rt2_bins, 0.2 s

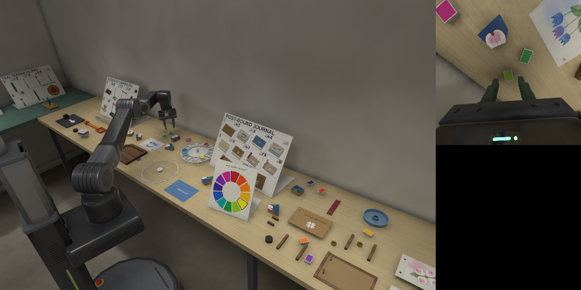R 660 538 58, 5 12 -99, -92 39 0, 43. Base. Camera -40 -1036 928, 48 70 -53, 80 -60 -7

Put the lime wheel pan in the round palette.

0 128 130 128 128 128 128 156 128 128 128
